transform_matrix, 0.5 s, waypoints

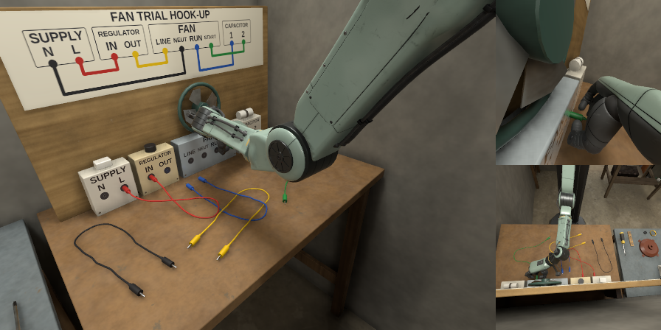R 770 -99 51, 45 -12 -88, 14 -97 21, 13, tips 22 33 129, 23 79 131, 8 52 85, -13 48 76. Base. Camera -18 317 465, 75 -46 -48, -54 -84 -4
matrix: 0.881 0.136 0.452 0.770 0.213 -0.969 -0.124 -0.099 0.422 0.206 -0.883 0.051; gripper: 0.013; thumb: 0.022 0.033 0.129; index: 0.023 0.079 0.131; middle: 0.008 0.052 0.085; ring: -0.013 0.048 0.076
base: 0.000 0.000 0.000

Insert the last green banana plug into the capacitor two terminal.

matrix: 0.881 0.136 0.452 0.767 0.213 -0.969 -0.124 -0.100 0.422 0.206 -0.883 0.055; thumb: 0.022 0.033 0.128; index: 0.023 0.080 0.131; middle: 0.008 0.052 0.089; ring: -0.013 0.048 0.080
